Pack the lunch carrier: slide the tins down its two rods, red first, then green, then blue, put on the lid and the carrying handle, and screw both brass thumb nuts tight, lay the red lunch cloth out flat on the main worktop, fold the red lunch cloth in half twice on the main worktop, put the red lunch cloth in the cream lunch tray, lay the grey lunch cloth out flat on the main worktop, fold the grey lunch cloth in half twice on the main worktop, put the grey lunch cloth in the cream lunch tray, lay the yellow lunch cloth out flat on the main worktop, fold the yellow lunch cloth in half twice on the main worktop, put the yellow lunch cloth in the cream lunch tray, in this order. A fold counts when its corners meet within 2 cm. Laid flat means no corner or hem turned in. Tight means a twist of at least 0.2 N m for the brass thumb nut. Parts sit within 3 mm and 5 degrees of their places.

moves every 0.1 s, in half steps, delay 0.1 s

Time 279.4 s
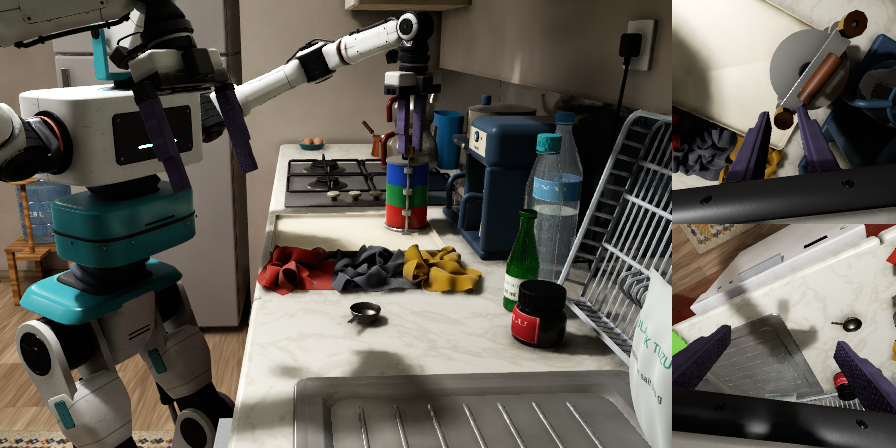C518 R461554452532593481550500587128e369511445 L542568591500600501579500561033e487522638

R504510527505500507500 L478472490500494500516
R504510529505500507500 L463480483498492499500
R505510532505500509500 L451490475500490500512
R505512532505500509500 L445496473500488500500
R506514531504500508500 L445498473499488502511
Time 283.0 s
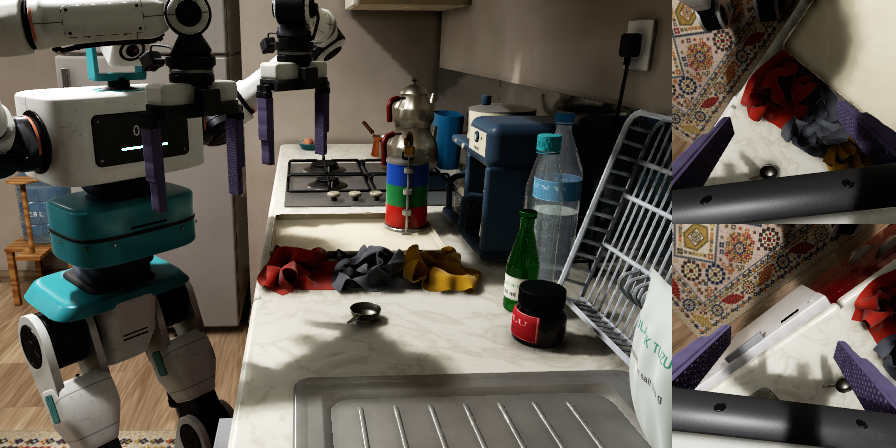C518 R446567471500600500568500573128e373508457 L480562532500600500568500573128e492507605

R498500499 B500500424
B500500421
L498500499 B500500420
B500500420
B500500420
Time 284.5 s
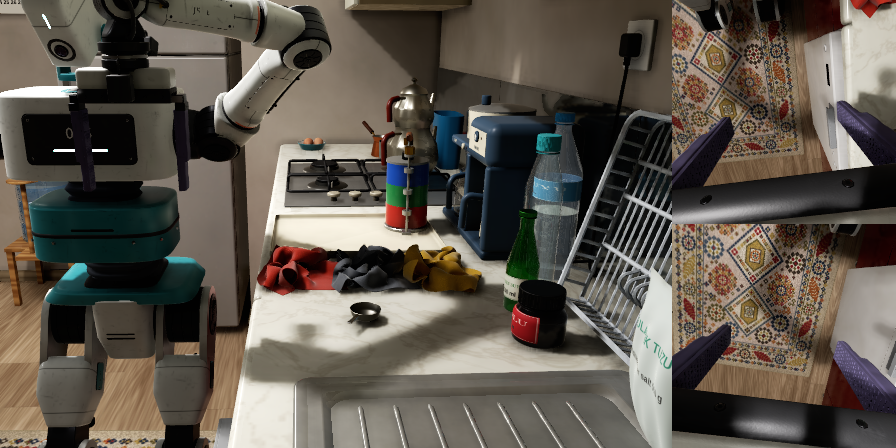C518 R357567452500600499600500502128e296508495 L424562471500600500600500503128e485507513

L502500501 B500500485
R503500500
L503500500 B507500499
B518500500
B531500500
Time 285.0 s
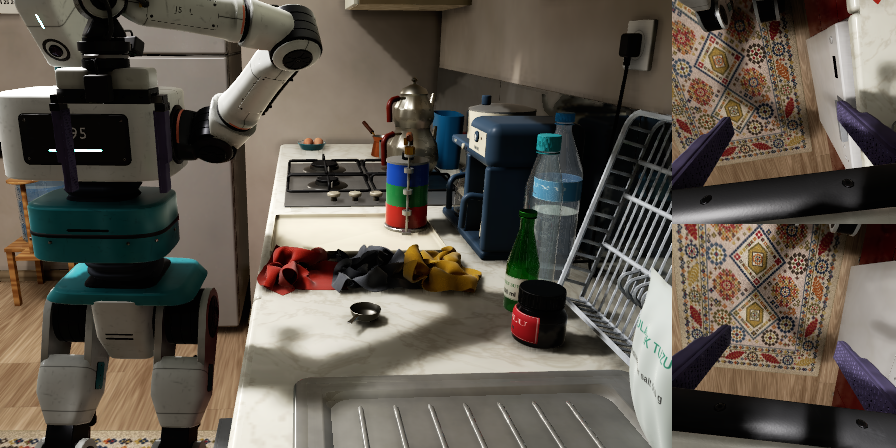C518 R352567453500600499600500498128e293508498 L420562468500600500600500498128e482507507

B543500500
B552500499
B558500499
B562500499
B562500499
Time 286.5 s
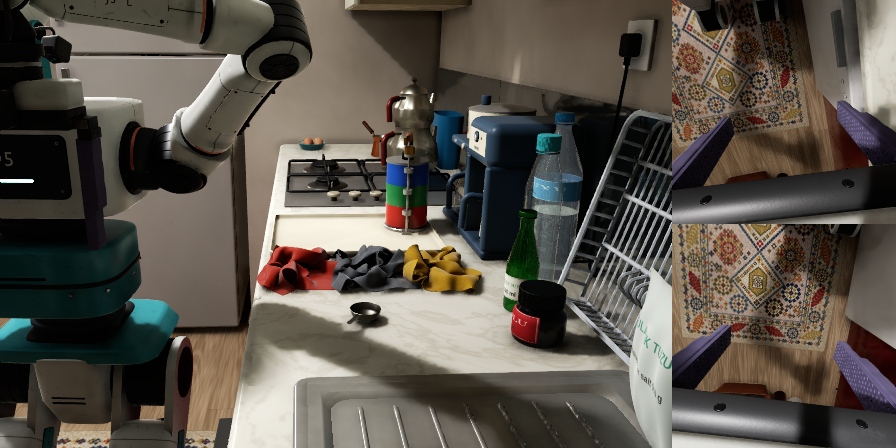C518 R351567390500600500600500498128e292508435 L419562406500600500600500498128e481507445

B507500539
L502500501 B508500548
B508500556
R503500500 B509501562
L502500501 B510501568
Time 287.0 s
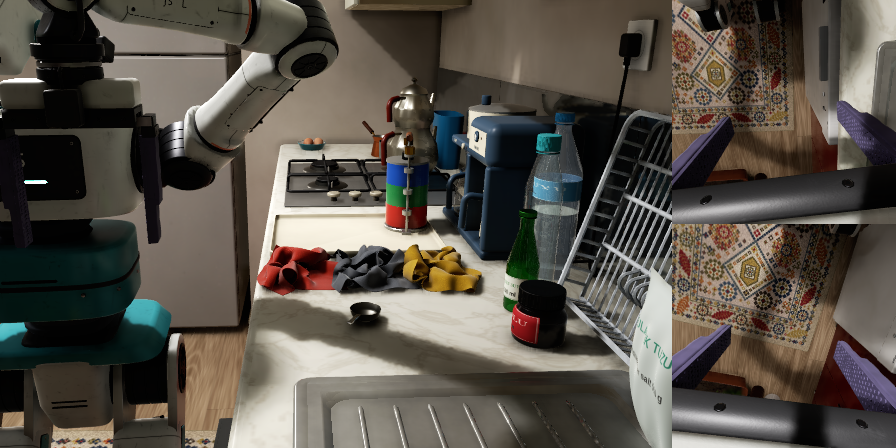C518 R370567383500600500599500514128e304508419 L434562410500600500599500515128e490507459

B511501573
B512501576
B512501578
B511500579
B511500579
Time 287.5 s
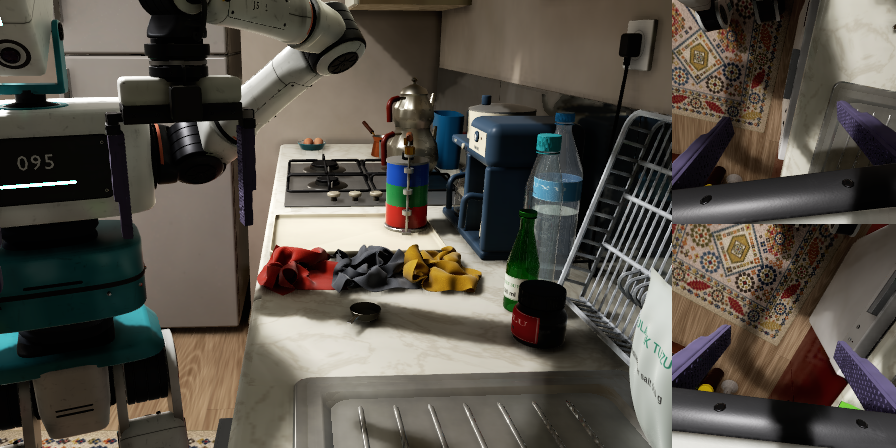C518 R405567380500600500591500541128e332508395 L459562423500600500591500541128e499508486

B511501577
B511501574
B511501570
B510501565
B508500558
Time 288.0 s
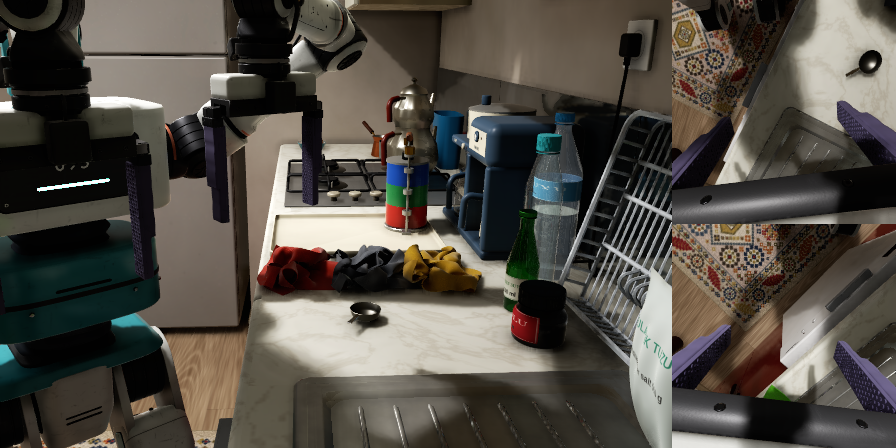C518 R440567387500600500575500566128e366508381 L480562444500600500575500566128e499508516

B507500551
B506500543
R498500499 B505500533
B504500524
L500500497 B502500514
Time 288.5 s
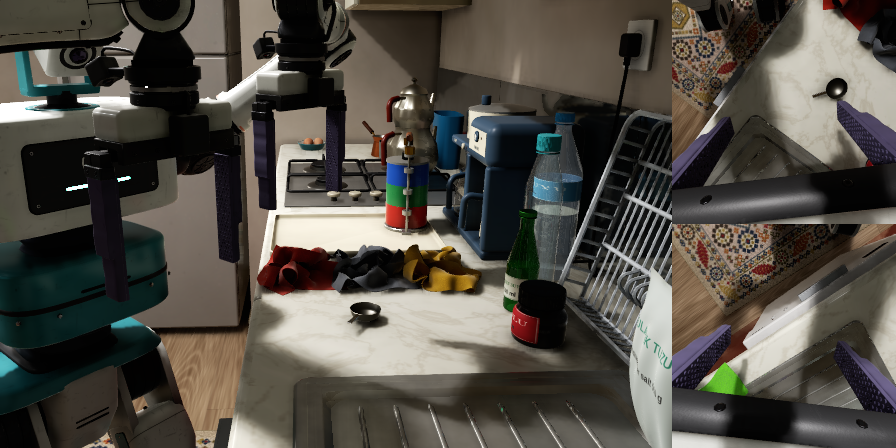C518 R461567396500600500562500578128e389508377 L489562460500600500562500578128e495508534

R498500499 L500500497
B500500501
B501500502
B501500505
B501500506
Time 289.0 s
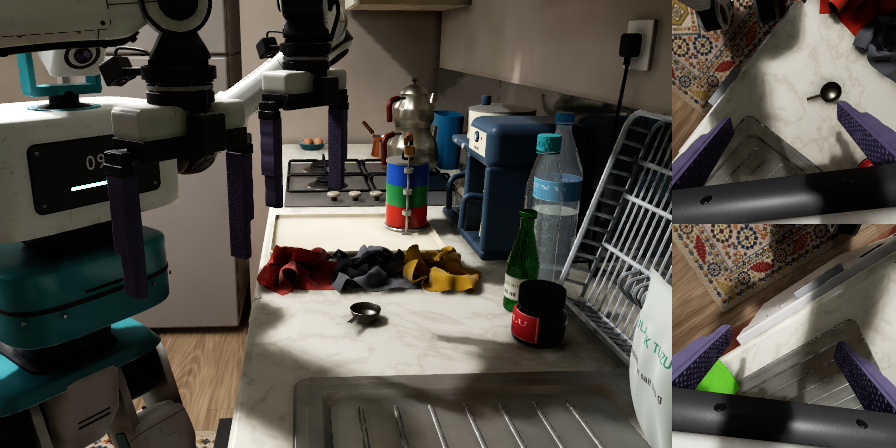C518 R463567398500600500560500580128e392508376 L490562462500600500560500580128e494508536

B501500508
B501500509
B502500511
B502500512
B502500513
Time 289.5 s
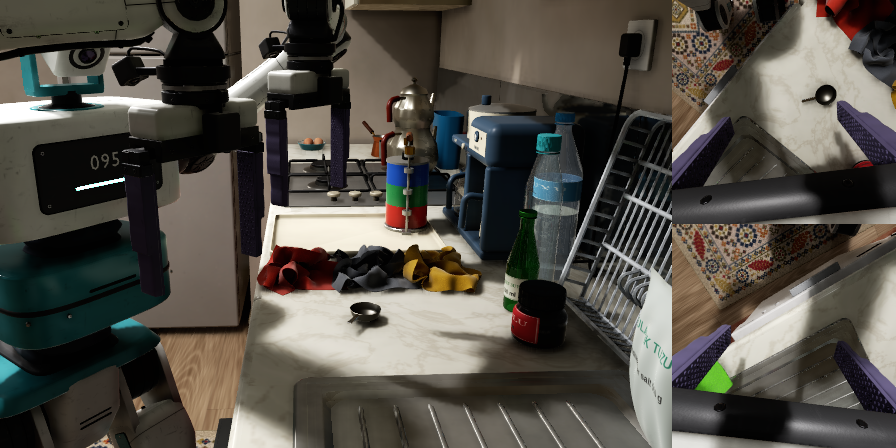C518 R467567400500600500557500582128e396508376 L491562465500600500557500582128e493508539

B502500514
B502500515
B502500516
B503500516
B503500517
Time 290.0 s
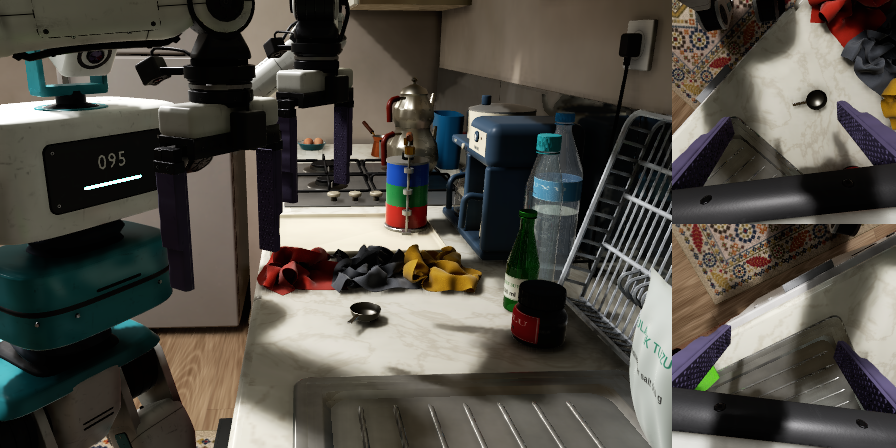C518 R472567404500600500553500585128e403508376 L493562470500600500553500585128e491508544

B502500517
B502500517
B503500517
B503500518
B502501517
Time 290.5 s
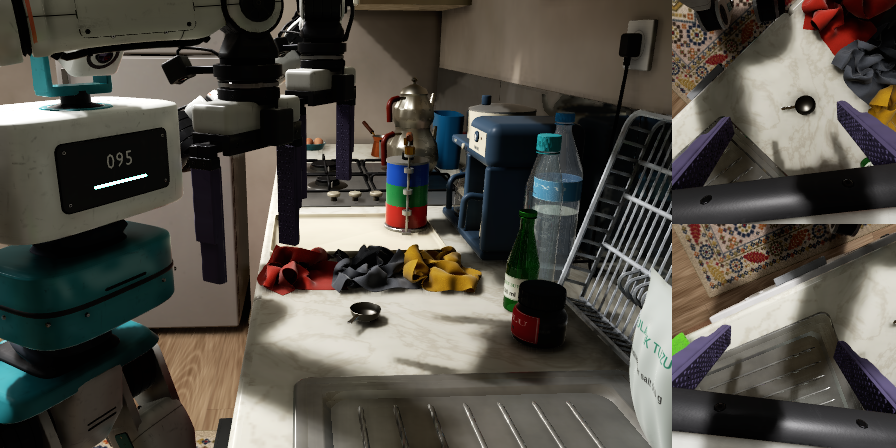C518 R479567409500600500547500588128e411508376 L495562476500600500547500588128e488508550

B502501516
B502500515
B502499515
B502500514
B502500513
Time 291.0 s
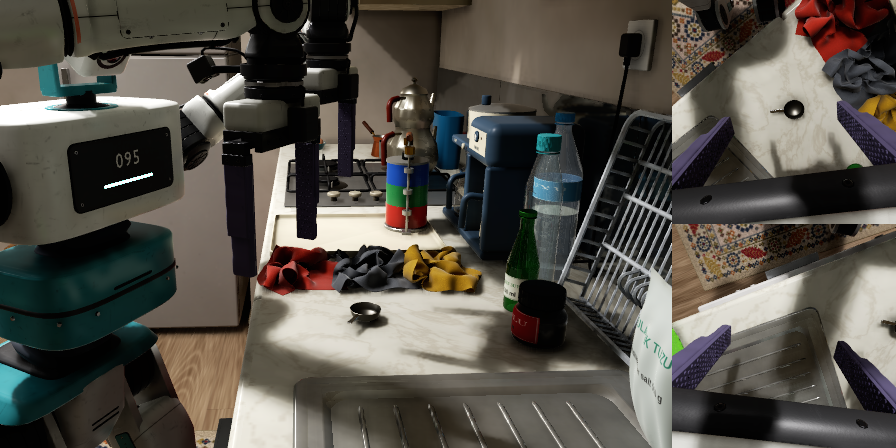C518 R484567414500600500542500591128e419508378 L497562482500600500541500591128e485508556

B502500511
B502500510
B501500508
B501500507
B501500505
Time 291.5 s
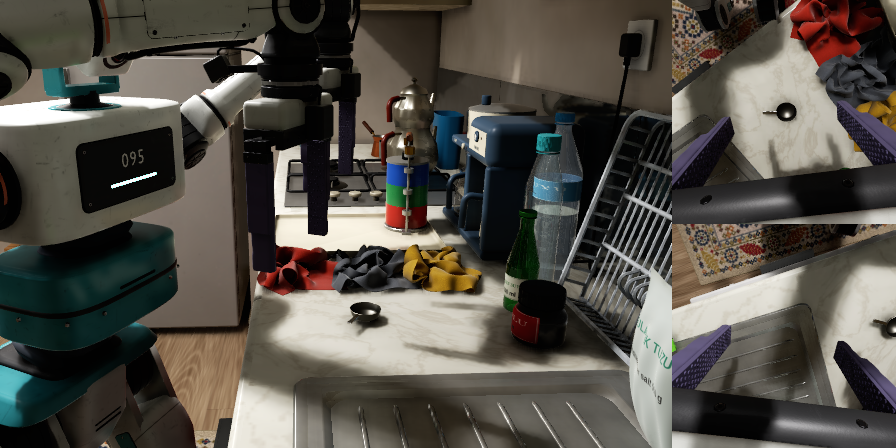C518 R488567417500600500538500593128e424508379 L498562486500600500538500593128e483508559

B501500504
hold
hold
hold
B500500501
B500500502
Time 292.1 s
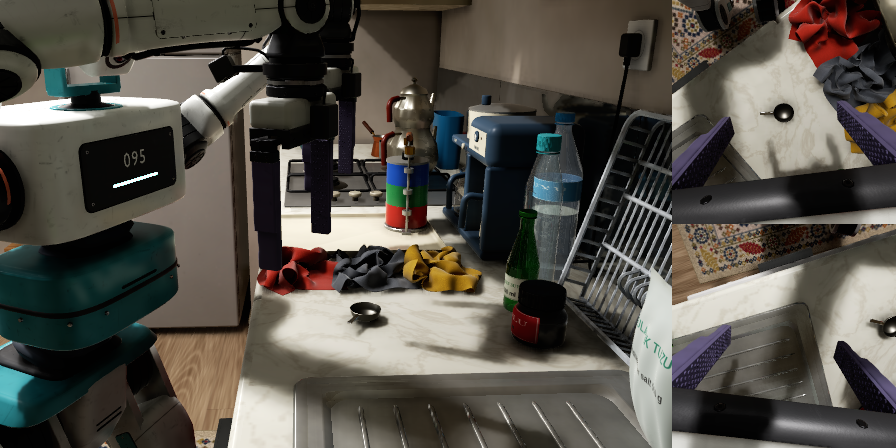C518 R489567418500600500537500593128e426508379 L498562488500600500536500593128e482508560

B500500503
B500500503
B501500503
B501500504
B501500505
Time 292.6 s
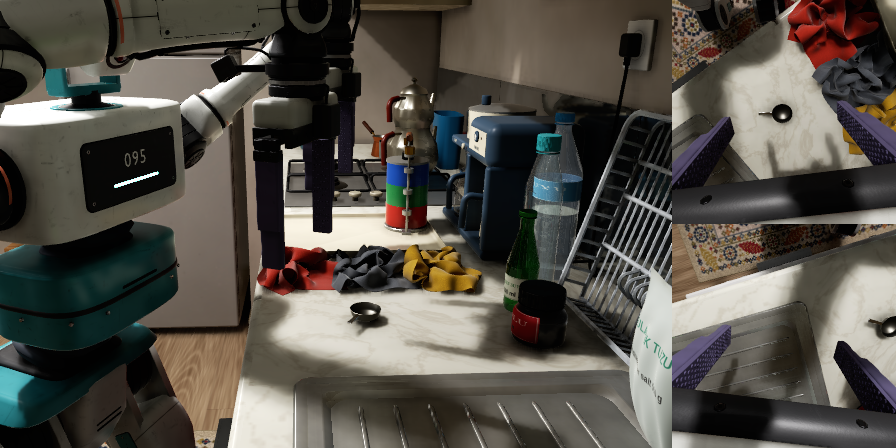C518 R490567419500600500536500593128e427508379 L498562489500600500536500593128e482508561

B501500505
B501500505
B501500506
B501500507
B501500507
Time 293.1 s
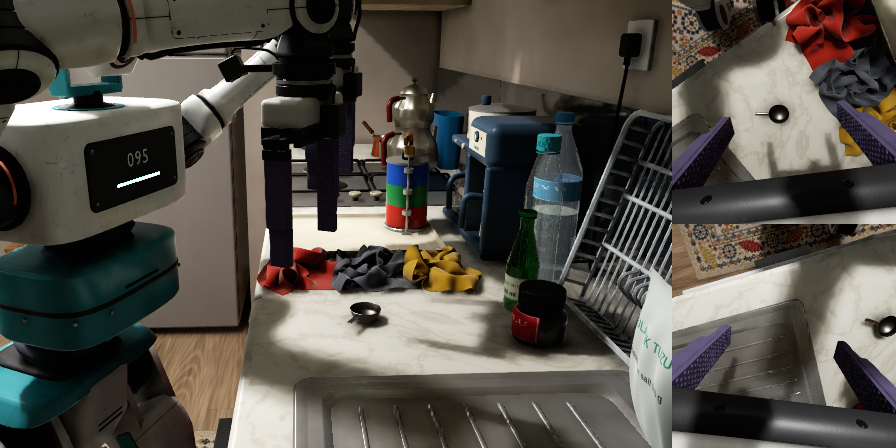C518 R492567421500600500534500594128e430508380 L498562491500600500534500594128e481508562

B501500507
B501500507
B501500508
B501500508
B499501494
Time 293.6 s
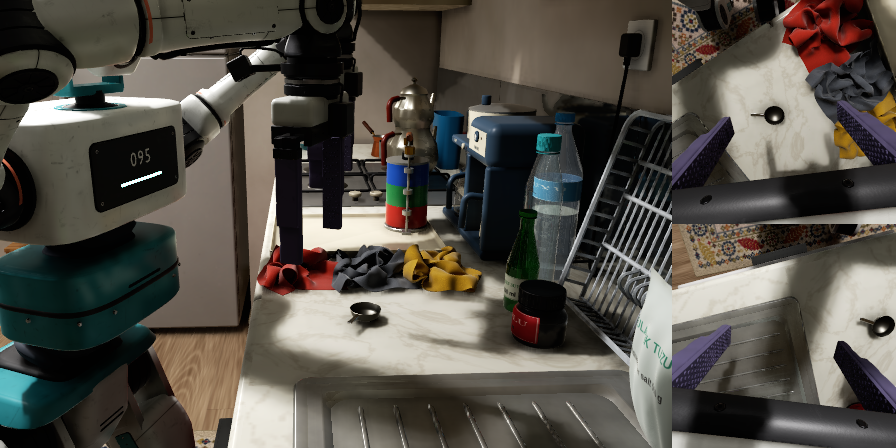C518 R494567424500600500531500595128e433508380 L499562493500600500531500595128e479508565

B498502480
B498502480
hold
hold
hold
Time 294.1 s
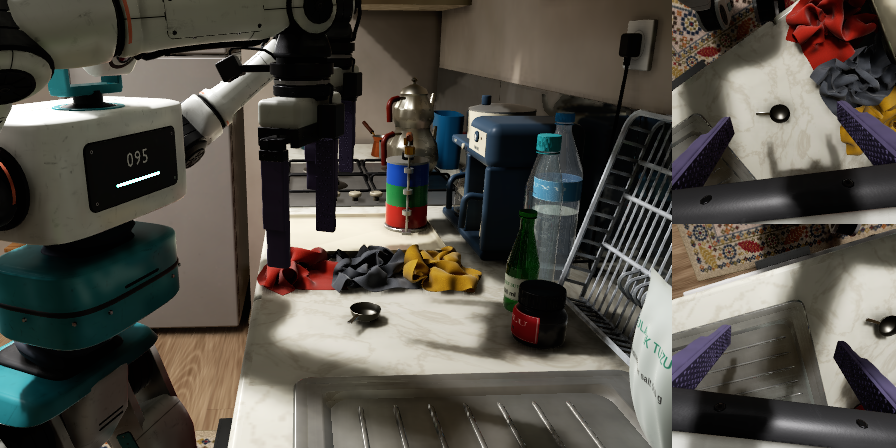C518 R491567420500600500535500594128e428508380 L498562490500600500535500594128e482507562

hold
hold
hold
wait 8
B500500501
B500500509
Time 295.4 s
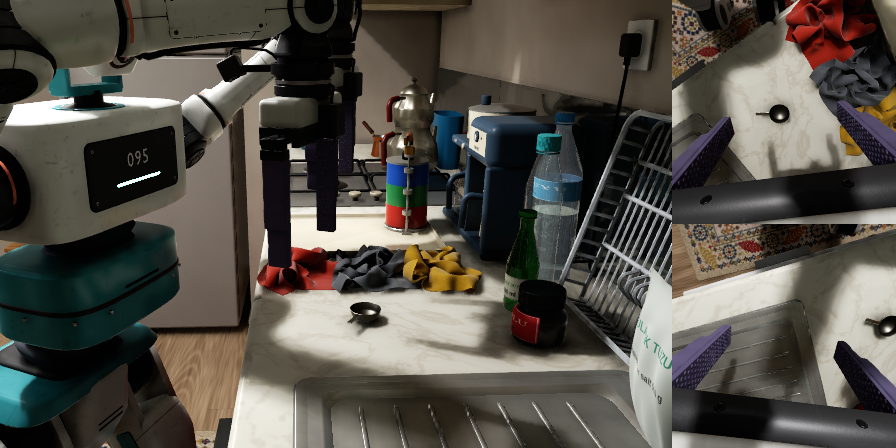C518 R491567421500600500535500594128e429508380 L498562490500600500534500594128e481508562

B499500523
L500500503 B498500539
R500500503 B498500552
R500500503 B498500562
R502500501 B498500567
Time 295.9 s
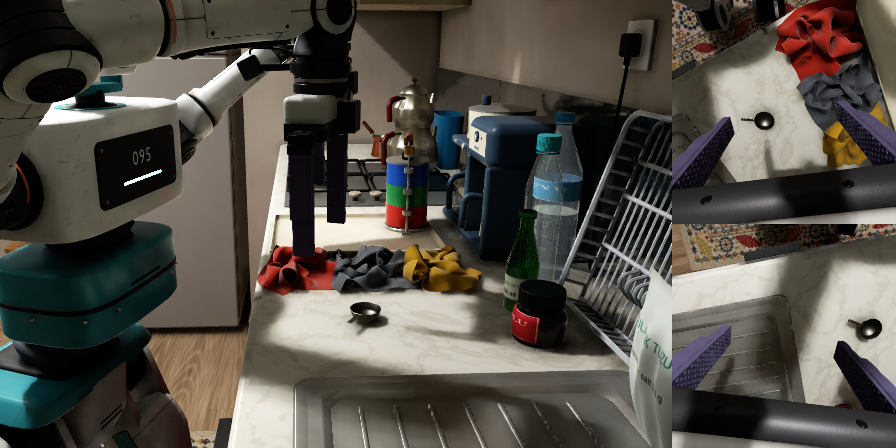C518 R497567432500600500524500597128e439508384 L497562502500600500524500597128e472508572

L499500502 B498500568
R499500502 L499500502 B498500564
B498500556
B498500544
B499500530
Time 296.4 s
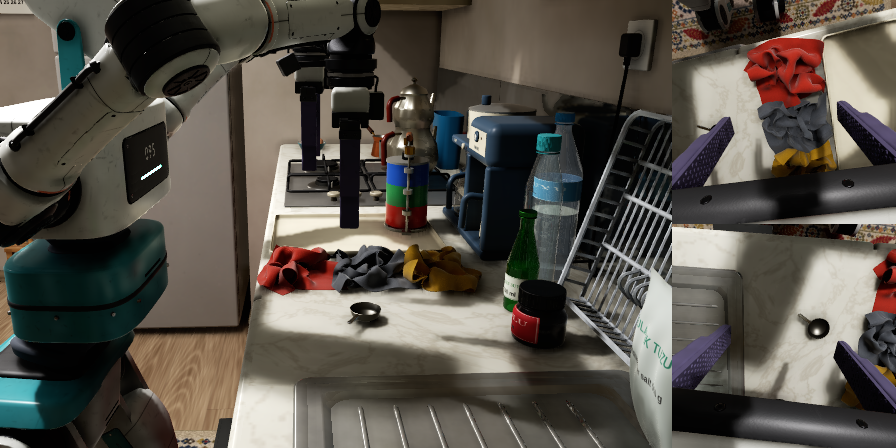C518 R505567460500600500500500600128e461508400 L488562528500600500500500600128e447508589

R500500497 L500500497 B500500514
R501500496 L503500497
hold
hold
hold
